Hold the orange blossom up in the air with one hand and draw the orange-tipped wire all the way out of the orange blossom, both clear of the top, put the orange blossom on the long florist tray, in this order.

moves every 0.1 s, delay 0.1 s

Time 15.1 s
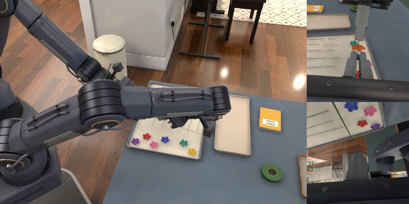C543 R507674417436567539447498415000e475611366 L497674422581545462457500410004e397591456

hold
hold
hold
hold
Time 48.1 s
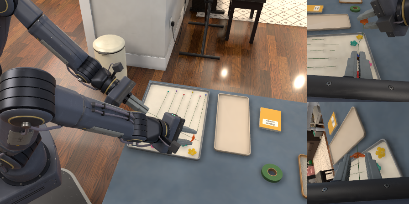C543 R533682402573559534464577447027e446591349 L497674421581545462457500410003e397591456

hold
hold
hold
R497497501 L499497500
R495495502500499500500 L499496500
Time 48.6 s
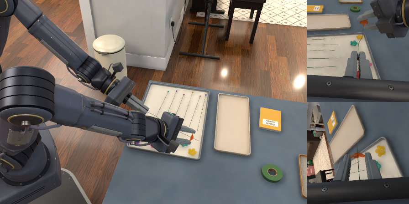C543 R533681402573559534464577447027e446590350 L498674421581545462457500410003e397591456

R493493504500498501500 L498493500
R491492504501498501500 L498492501
R490491505501498501500 L499492501
R490490505501498502500 L499491501
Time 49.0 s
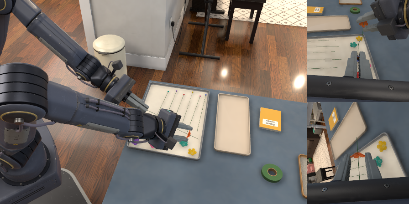C543 R529678404572559537464576446027e442588350 L497671422581545462457500410003e396590458

R490490505501498502500 L499491500
R490489505501498501500 L499491500
R490490505501498501500 L499491500
R490490505501498502500 L498491500
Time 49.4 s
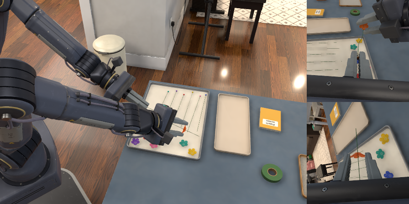C543 R526674406569560540464576446027e437586350 L498668422581545462457500410003e394589459

R490490505501497501500 L498491500
R491491505501498501500 L499492500
R492493504501498501500 L499493500
R494494504 L499494500
